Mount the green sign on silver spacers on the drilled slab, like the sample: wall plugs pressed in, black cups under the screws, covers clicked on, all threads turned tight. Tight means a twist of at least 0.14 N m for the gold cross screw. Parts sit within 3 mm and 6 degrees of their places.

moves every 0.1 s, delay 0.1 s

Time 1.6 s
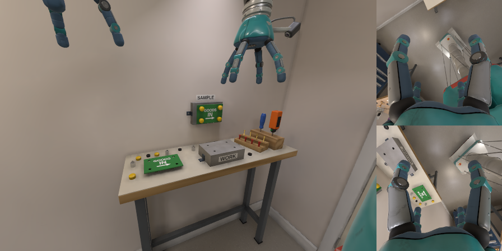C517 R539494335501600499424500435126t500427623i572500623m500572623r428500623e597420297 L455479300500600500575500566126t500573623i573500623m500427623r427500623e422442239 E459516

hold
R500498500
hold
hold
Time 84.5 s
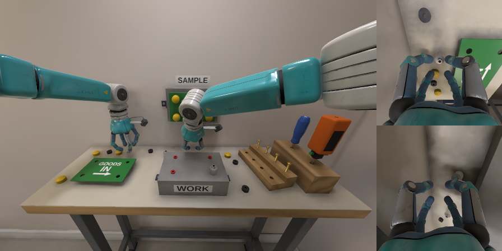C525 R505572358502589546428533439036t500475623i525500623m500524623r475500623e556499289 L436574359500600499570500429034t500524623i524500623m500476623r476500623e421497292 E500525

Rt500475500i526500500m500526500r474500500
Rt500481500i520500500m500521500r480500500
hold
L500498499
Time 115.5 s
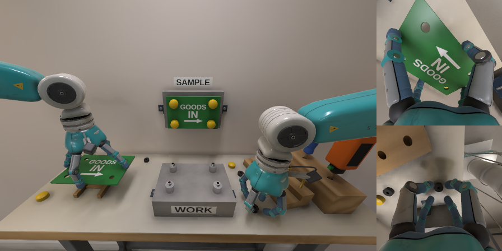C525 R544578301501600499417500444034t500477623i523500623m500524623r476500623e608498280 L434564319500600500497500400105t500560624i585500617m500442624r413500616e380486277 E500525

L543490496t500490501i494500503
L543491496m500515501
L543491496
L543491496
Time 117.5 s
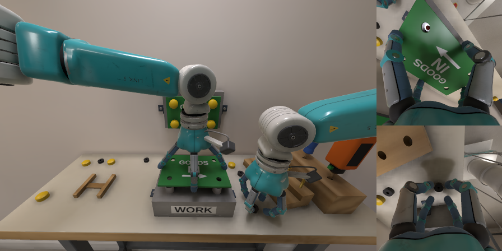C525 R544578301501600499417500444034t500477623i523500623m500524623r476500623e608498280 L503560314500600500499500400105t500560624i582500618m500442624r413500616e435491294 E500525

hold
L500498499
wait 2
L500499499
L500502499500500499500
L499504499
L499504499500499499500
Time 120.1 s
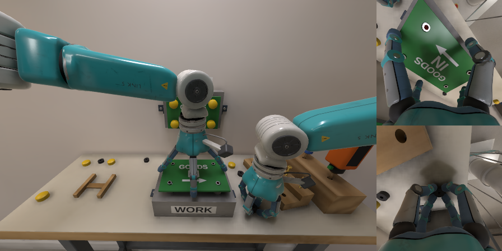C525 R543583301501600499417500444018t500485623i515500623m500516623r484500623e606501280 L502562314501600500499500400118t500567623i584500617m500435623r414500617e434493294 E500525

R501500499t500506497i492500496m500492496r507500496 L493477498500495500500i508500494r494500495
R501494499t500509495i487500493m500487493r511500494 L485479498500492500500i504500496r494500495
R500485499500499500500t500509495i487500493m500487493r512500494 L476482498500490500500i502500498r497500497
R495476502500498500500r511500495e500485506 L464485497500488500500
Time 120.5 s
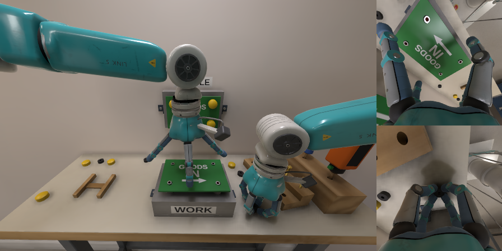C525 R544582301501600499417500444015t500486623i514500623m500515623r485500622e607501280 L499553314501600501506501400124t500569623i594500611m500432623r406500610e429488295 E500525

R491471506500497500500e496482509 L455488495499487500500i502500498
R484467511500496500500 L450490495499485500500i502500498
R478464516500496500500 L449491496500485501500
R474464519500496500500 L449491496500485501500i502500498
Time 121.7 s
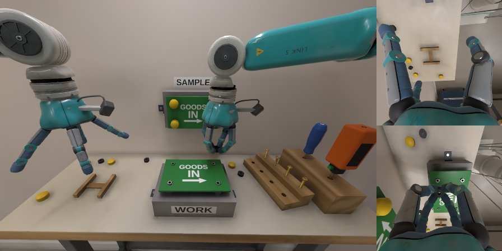C525 R519549320500600499427500431015t500486623i514500623m500514623r486500622e585483293 L439544309500600500564500424124t500569623i592500612m500432623r404500609e377478275 E500525

R499514500 L493512500500495500500
R500510500 L497508499500497500500
R500506499
R501504499
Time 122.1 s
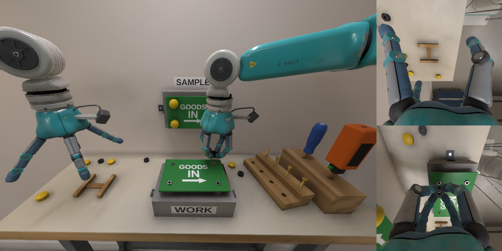C525 R518554321500600499428499431015t500486623i514500623m500514623r486500622e583486293 L435549309500600500570500429124t500569623i592500612m500432623r404500609e374480273 E500525

R501503499
R500501499
hold
hold
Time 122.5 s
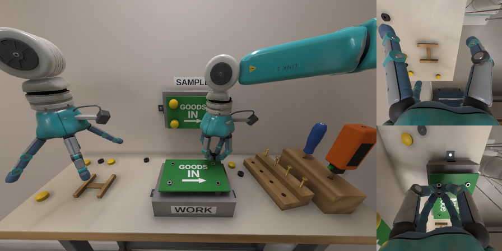C525 R518556321500600499428499431015t500486623i514500623m500514623r486500622e583487292 L435549309500600500570500429124t500569623i592500612m500432623r404500609e374480273 E500525

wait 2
R500503500
R501508500
R501511499
R501510499
R500507499
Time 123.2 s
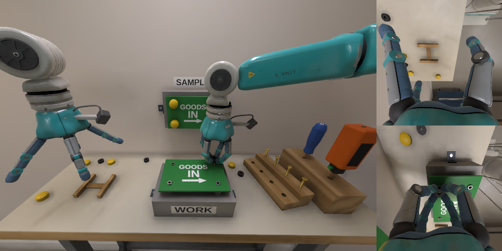C525 R518559321500600499428499431015t500486623i514500623m500514623r486500622e583489292 L435549309500600500570500429124t500569623i592500612m500432623r404500609e374480273 E500525

R500504499
hold
hold
R500499499
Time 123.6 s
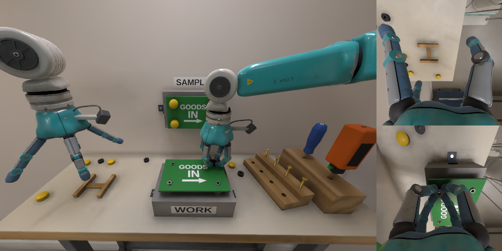C525 R518562321500600499428499431015t500486623i514500623m500514623r486500622e582491292 L435549309500600500570500429124t500569623i592500612m500432623r404500609e374480273 E500525

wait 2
Li503500497m500499500r501500501
Lt500501500i498500501m500498500r506500505
Lt500502500i490500507m500497500r514500511
Lt500503500i484500509m500497500r520500513
Lt500503500i486500507r518500510
Li491500503m500499500
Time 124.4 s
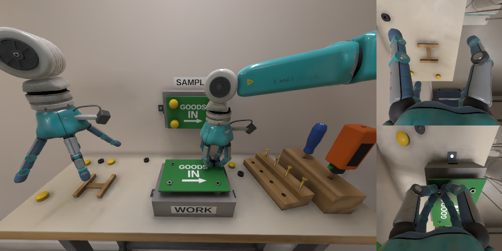C525 R518562321500600499428499431015t500486623i514500623m500514623r486500622e582491292 L435549309500600500570500429126t500571623i581500620m500428623r415500617e374480273 E500525

Li498500500
Lr502500501
hold
Rt500504498i494500497m500493497r505500498 Lt500491500i492500499m500509500r509500500
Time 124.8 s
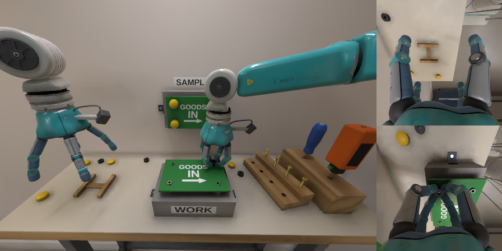C525 R518562321500600499428499431015t500486623i514500623m500514623r486500622e582491292 L435549309500600500570500429126t500573623i572500624m500427623r427500623e374480273 E500525

R500498499t500499500i499500500m500499500r501500500 Lt500488500i488500500m500512500r512500500
Rt500498500i502500500m500502500r499500500 Lm500511500r511500500
R500498500t500498500i503500500m500503500r497500500 Lt500492499i490500499m500510499r510500499
Rt500497500i504500500m500504500r496500500 L501496500t500494500i490500500m500511500r511500500
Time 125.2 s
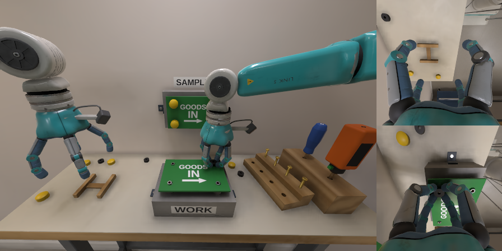C525 R518562321500600499428499431018t500484623i515500623m500516623r484500623e582491292 L435549309500600500570500429109t500561624i561500624m500439623r439500623e374480273 E500525

Rt500493500i507500500m500507500r493500500 L501490502t500494500i489500500m500511500r511500500
R500494499 L503488505t500494500i489500500m500512500r512500500
R500485499t500495500i505500500 L505491510t500493500i489500500m500512500r512500500
R502482499500499500500 L508499518t500493500i489500500m500512500r512500500
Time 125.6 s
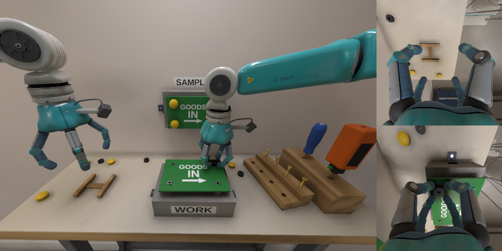C525 R518560321500600499428499431031t500478623i521500623m500522623r478500623e582490292 L436545311500600500570500429088t500553623i548500623m500453623r452500623e375479274 E500525

R505485500 L512508527t500492500i488500500m500512500r512500500
R511493503500498500500m500501500r499500500 L516515533t500492500i488500500m500512500r512500500
R520501505500497500500 L517520537t500492500i488500500m500512500r512500500
R529511507500496500500 L518523539t500489500i487500500m500512500r512500500
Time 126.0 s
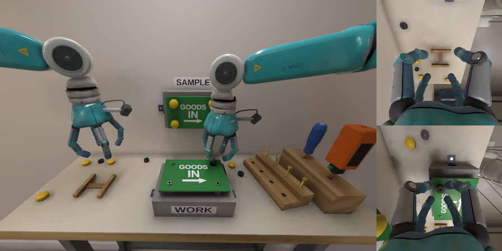C525 R521556322500600499429500429034t500477623i523500623m500523623r477500623e585487292 L441549322500600499570500429067t500545623i537500624m500464623r464500623e383482280 E500525

R536519509500495500500 L518524539t500488500i494500500m500506500r506500500
R539524510500494500500 L517523537t500487500i494500500m500505500r505500500
R538524510501494500500 L515521533t500492499i497500499m500502499r502500499
R530520508501495500500 L511517526t500496498i489500497m500510497r510500497
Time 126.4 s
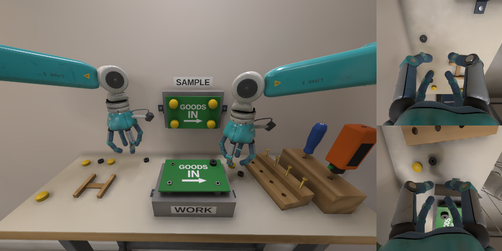C525 R538565327500600499436499424034t500476623i523500623m500524623r476500623e594490289 L450561341500600499570500428042t500530624i526500624m500475623r475500623e400489288 E500525

R518514504500497500500 L506513516t500496500i499500500m500501500r501500500
R508512501500498499500 L502512508t500496499i495500498m500505498r505500498
R503514500 L500516503t500490497i488500495m500512495r512500495
R500512500t500492500i508500500m500508500r492500500 L500518501t500499500i501500500m500499500r499500500
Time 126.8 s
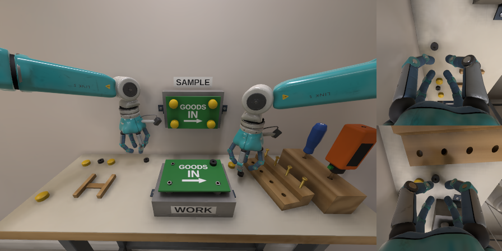C525 R545573328501600499439500421034t500476623i523500623m500524623r476500623e598493287 L452568347500600499570500428031t500524622i520500622m500480622r480500622e411494291 E500525

L501517501t500496499i495500498m500505498r505500498
Ri507500500 L500512501t500503502i509500503m500491503r491500503
L500505500m500493503r493500503
hold
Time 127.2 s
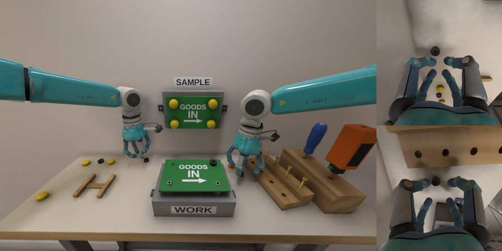C525 R545575329501600499439500421049t500469623i531500623m500531623r469500623e597495286 L452575348500600500570500429027t500522622i519500621m500482621r481500621e415498291 E500525

hold
hold
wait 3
L501503500
L503508501
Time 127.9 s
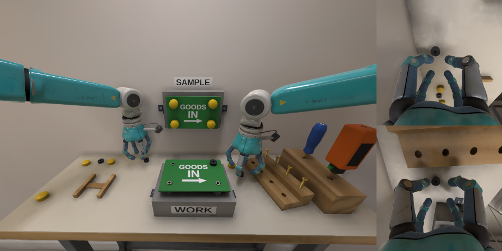C525 R545575329501600499439500421050t500469623i531500623m500532623r468500623e597495286 L452575348500600500570500428034t500523623i523500623m500477623r476500623e415498291 E500525

L505510501
L505509502
L506509502
L506508501t500496500i497500500m500505500r505500500
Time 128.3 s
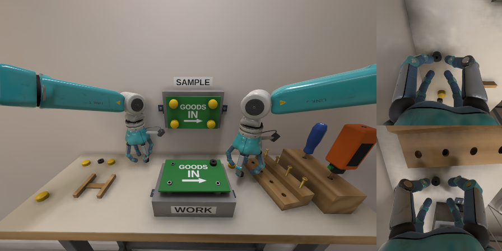C525 R545575329501600499439500421050t500469623i531500623m500532623r468500623e597495286 L454579349500600500570500428034t500523623i523500623m500477623r476500623e420500290 E500525

L506507501t500489500i489500500m500511500r511500500
L505505501t500497499i495500499m500506498r506500498
L503502500t500498500i498500500m500503499r503500499
Lt500498500i497500500m500501500r502500500
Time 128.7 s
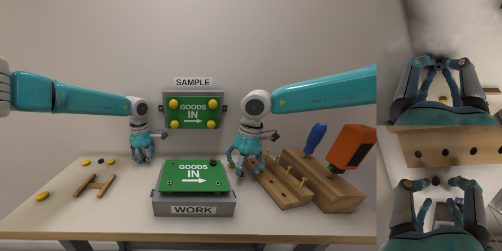C525 R545575329501600499439500421050t500469623i531500623m500532623r468500623e597495286 L456583350499600500570500429020t500517623i517500623m500483623r483500623e426502290 E500525

Lt500496500i495500499m500506499r505500499
Lt500493497i490500496m500511496r510500496
Lt500491496i487500494m500514494r513500494
L499500499i488500494m500512494
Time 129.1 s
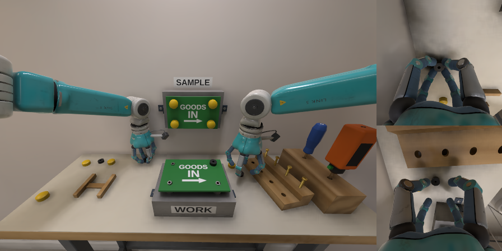C525 R545575329501600499439500421050t500469623i531500623m500532623r468500623e597495286 L457583350500600500570500428017t500516623i516500623m500485623r485500622e426502290 E500525

L496495497
L491489496
R500498499 L489483495
L491480494
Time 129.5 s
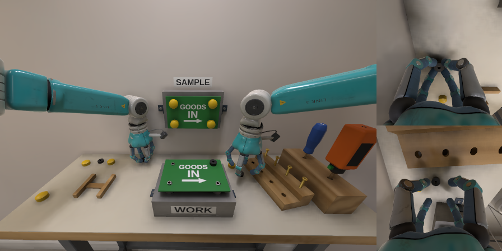C525 R545575328501600499439500421050t500469623i531500623m500532623r468500623e597495286 L455581349500600500570500428016t500515622i515500622m500486622r486500622e422501290 E500525

L495478495
L497477496
L499477496
L500477496
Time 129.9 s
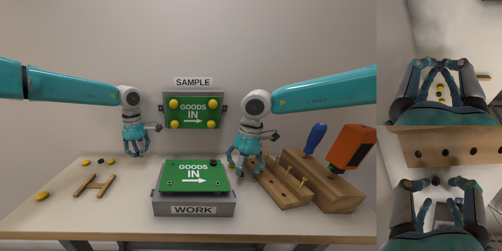C525 R545575329501600499439500421050t500469623i531500623m500532623r468500623e597495286 L452573348500600500570500428016t500515622i515500622m500486622r486500622e414496291 E500525

L502480493
L506483489
L511481480
L516477471
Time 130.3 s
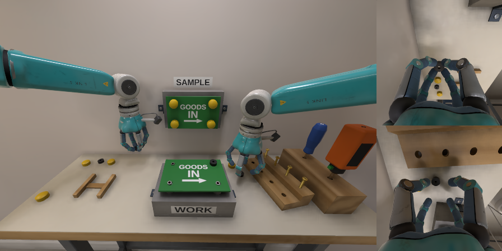C525 R545575329501600499439500421050t500469623i531500623m500532623r468500623e597495286 L453565345500600500570500428016t500515622i515500622m500486622r486500622e409492291 E500525

L519474464
L521473461
L524473462
L526475465
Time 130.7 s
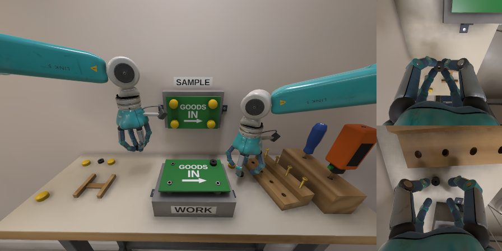C525 R545575329501600499439500421050t500469623i531500623m500532623r468500623e597495286 L461554331500600500570501429016t500515622i515500622m500486622r486500622e403487290 E500525

L526479473
L526484482
L525489491
L525493498
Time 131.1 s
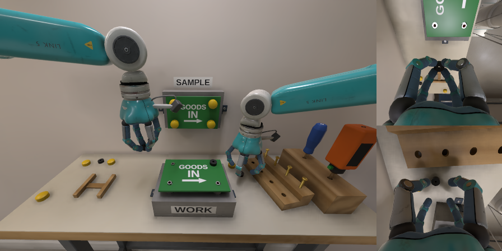C525 R545575329501600499439500421050t500469623i531500623m500532623r468500623e597495286 L472546319499600500570501429016t500515622i515500622m500486622r486500622e406483292 E500525

L525499505
L525504509
L521510508
L514514505
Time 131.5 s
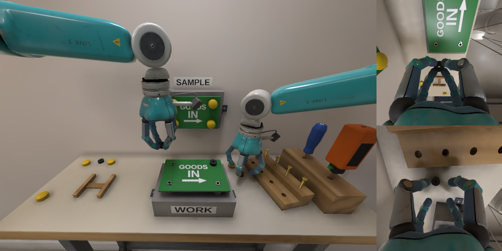C525 R545575329501600499439500421050t500469623i531500623m500532623r468500623e597495286 L484545321499600500570500429016t500515622i515500622m500486622r486500622e417483294 E500525

L507518502
L503518500
L501513499
L500507499
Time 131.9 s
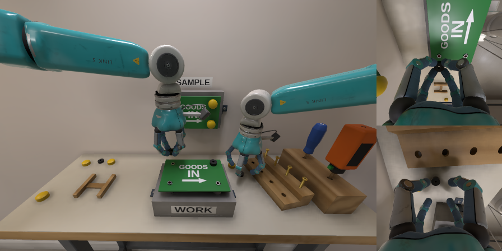C525 R545575329501600499439500421050t500469623i531500623m500532623r468500623e597495286 L488553322499600500570500429016t500515622i515500622m500486622r486500622e422488294 E500525

L499504499
L499502499
L500501499
hold
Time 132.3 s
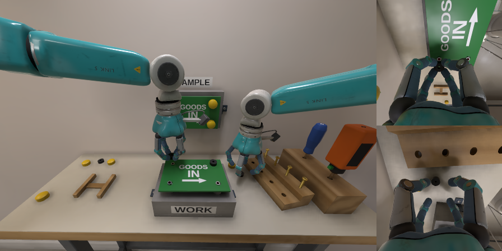C525 R545575329501600499439500421050t500469623i531500623m500532623r468500623e597495286 L488556322500600500570500429016t500515622i515500622m500486622r486500622e422489294 E500525

hold
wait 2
L500503499
L500507499
L500510499
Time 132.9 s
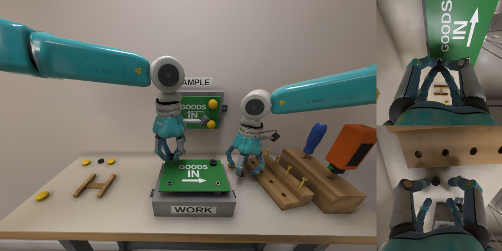C525 R545575329501600499439500421050t500469623i531500623m500532623r468500623e597495286 L488557322500600500570500429016t500515622i515500622m500486622r486500622e423490294 E500525

L500510499
L500507499
L500504499
hold
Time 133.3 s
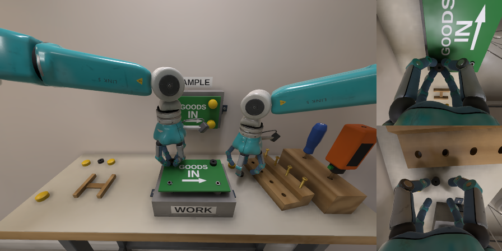C525 R545575329501600499439500421050t500469623i531500623m500532623r468500623e597495286 L488561322500600500570500429016t500515622i515500622m500486622r486500622e423492294 E500525

Lt500492496i490501495r510501495
hold
hold
R500505499 Lt500496498i495500498m500506497r505500498
R499511499 L500498499t500500501i499500500m500501500r501500500
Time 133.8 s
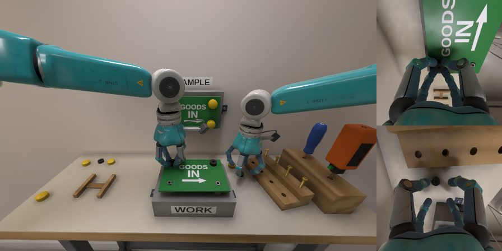C525 R545575329501600499439500421050t500469623i531500623m500532623r468500623e597495286 L488562322500600500570500429015t500515622i515500622m500486622r486500622e423492293 E500525

R499513499 Lt500502500i501500500m500499500r499500500
R500513499 Lt500503500i503500500m500497500r497500500
R500512499 Lt500504499i504500499m500496499r496500499
R500510499t500504500i496500500m500496500r504500500 L500497499t500506500i506500500m500493500r493500500
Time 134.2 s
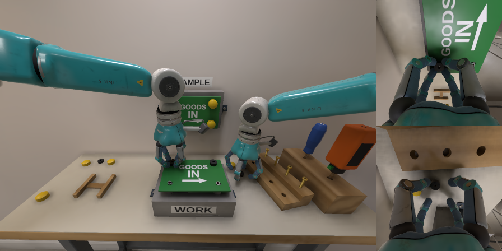C525 R544581328501600499439500421050t500469623i531500623m500532623r468500623e595498286 L488562322500600500570500429020t500517623i517500623m500484623r484500623e423492293 E500525

Rt500512500i488500500m500488500r512500500 L500489499
R499500499 L499480500i504500501
Rt500512500i488500500m500488500r512500500 L495479501t500502500
R501501499t500508500i491500500m500490500r509500500 L490483503m500499500r499500500
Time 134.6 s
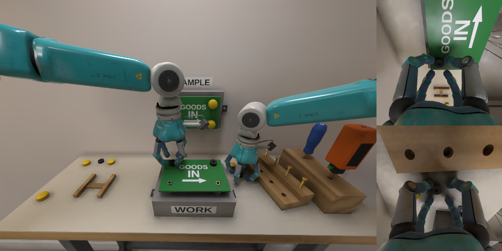C525 R544583328501600499439500421034t500478623i524500623m500524623r476500623e594500286 L487558322500600500570500429031t500523623i522500623m500478623r478500623e423490294 E500525

Rt500504499i494500498m500494498r506500498 L481488506i501500500m500499500
Rt500507497i489500495m500489495r511500495 L472494508r499500500
Rt500509495i486500493m500487493r513500493 L461501512
Ri488500495m500488495r511500495 L454507515
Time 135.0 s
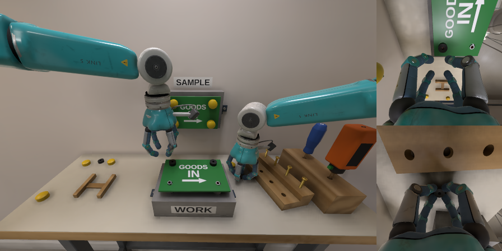C525 R544584329501600499439500421017t500485622i515500622m500516622r485500622e594500286 L479553325500600500570500429034t500524623i523500623m500477623r477500623e416487294 E500525

Rt500508497m500489496 L451509516
R499498498 L450510516
R500492498 L450510516
R500486499 L450510516
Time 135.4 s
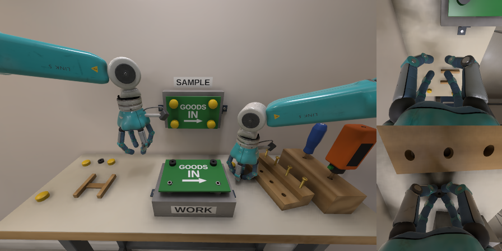C525 R544584328501600499439500421015t500486622i514500622m500515622r486500621e594500286 L458557332500600500570500428034t500524623i524500623m500476623r476500623e402487290 E500525

R500480500 L451510516
R500478500 L451510516
R501477499 L450510516
R500478498 L451510516
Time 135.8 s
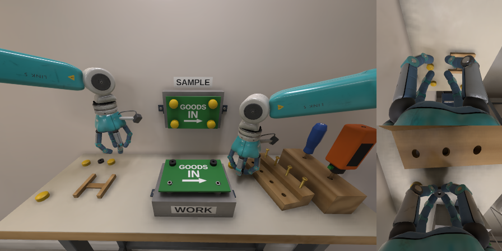C525 R544577328501600499439500421015t500486622i514500622m500515622r486500622e597496286 L436562340500600500570500429034t500524623i524500623m500476623r476500623e393488285 E500525

R496481496500501501500e504486502 L454512515
R491483492500502501500e500490503 L461515513
R485480485500503500500 L471518509
R478476477499503500500 L482520505
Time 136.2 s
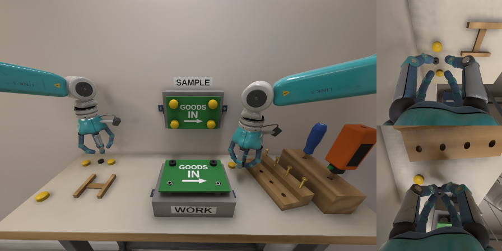C525 R542569327500600499438500422015t500486622i514500622m500515622r486500622e598491287 L417568347500600499570500429034t500524623i524500623m500476623r476500623e391491283 E500525

R473471473500504500500 L491519502
R470470471500504500500 L497518500
R470471471500504500500 L499511499
R472473472499504500500
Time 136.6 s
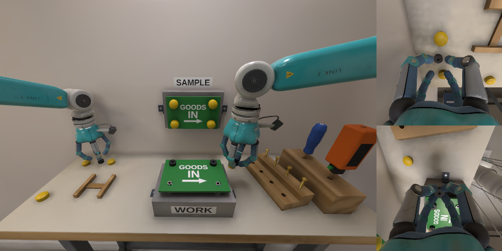C525 R533559318500600500434500425015t500486622i514500622m500515622r486500622e596486289 L411576348500600499570500428034t500524623i524500623m500476623r476500623e394496284 E500525

R476480475499504500500
R481488480 L500498499
R486497487500502500500
R491505492
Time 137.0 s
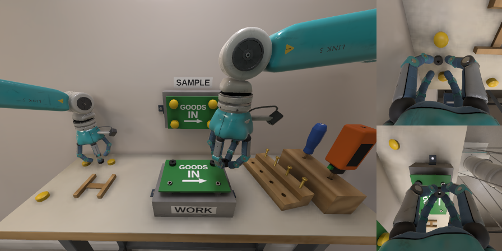C525 R521549306500600499430500429015t500486622i514500622m500515622r486500622e591484291 L411578348500600500570500428034t500524623i524500623m500476623r476500623e394497284 E500525

R496512495
R499515498
R500511499m500489494r510500496
R500506499
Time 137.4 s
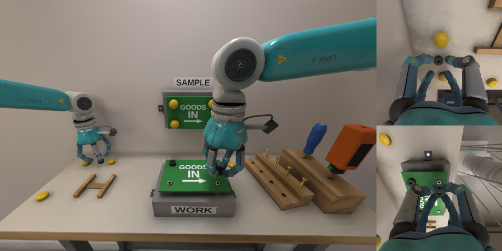C525 R518553304501600499429500430015t500486622i514500622m500515622r486500622e588487291 L411578348500600500570500428034t500524623i524500623m500476623r476500623e394497284 E500525

R500503499
R500503499
hold
hold
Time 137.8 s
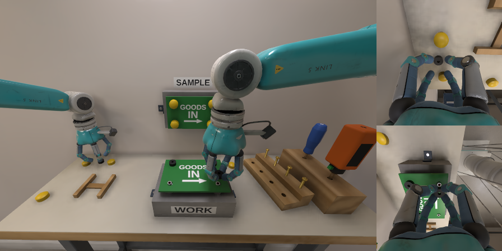C525 R518556304500600499429500430015t500486623i514500622m500514622r486500622e588488291 L411578348500600500570500428034t500524623i524500623m500476623r476500623e394497284 E500525

hold
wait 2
R500503499
R500508499
R500511499
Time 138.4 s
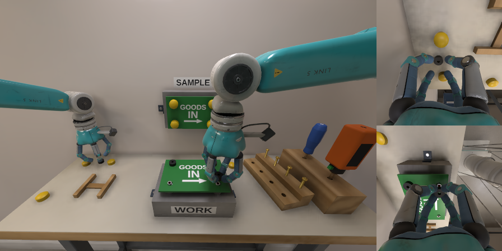C525 R518557304500600499429499430015t500486623i514500622m500514622r486500622e588489291 L411578348500600500570500428034t500524623i524500623m500476623r476500623e394497284 E500525

R500510500
R500507499
R500505499
hold
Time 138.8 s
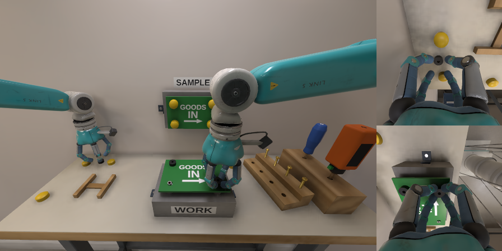C525 R518562304500600499429499430015t500486623i514500622m500514622r486500622e587491291 L411578348500600500570500428034t500524623i524500623m500476623r476500623e394497284 E500525

hold
hold
R500499499t500504498i494500498m500494498r505500498 L501505500
R500498499t500499500i499500500m500499500r501500500 L501511500t500497500i496500500m500504500r503500500
